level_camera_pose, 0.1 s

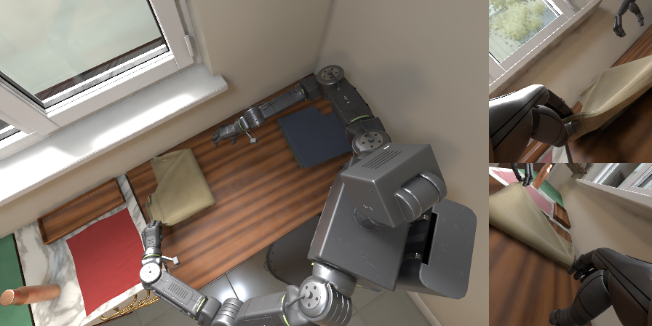R -135 982 486, -24 97 -4, -96 -25 -15, 57, tips 12 5 104, 18 74 105, 3 74 105, -10 74 102, -24 75 92. L -377 996 141, -12 85 51, 19 52 -83, 0, tips 13 -40 101, 16 -52 106, 3 -49 105, -11 -44 103, -23 -45 92. Base. Camera 1068, -5 93 37, 100 5 0
R466745372476597496404475485057t500500500i500500500m500500500r500500500l500500500 L406749285488585551519552417000t500500500i500500500m500500500r500500500l500500500 B500500500

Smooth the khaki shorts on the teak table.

Rm500499500l500501500 L404751284488585551519552417000t504476484i501522490m501509495
